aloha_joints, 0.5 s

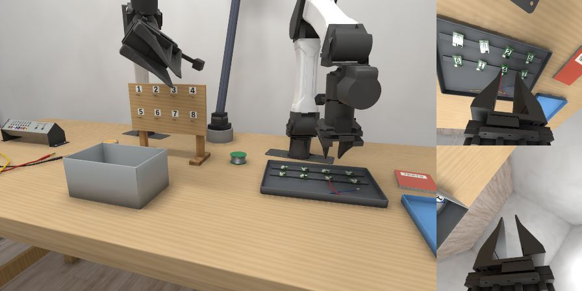R joints 45 16 82 21 90 55, 422 107 1086, 62 61 -48, -12 69 72, 24. L joints -27 -7 125 66 95 -12, 204 399 906, -10 5 -99, -26 96 7, 28. Camera 876 430 1117, -86 -43 -29, -44 90 -1
[-0.469, -0.119, 2.179, 1.153, 1.658, -0.202, 0.37, 0.778, 0.274, 1.428, 0.374, 1.573, 0.964, 0.32]

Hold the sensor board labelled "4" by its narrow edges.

[-0.472, -0.135, 2.091, 1.261, 1.658, -0.202, 0.37, 0.778, 0.274, 1.428, 0.374, 1.573, 0.964, 0.32]
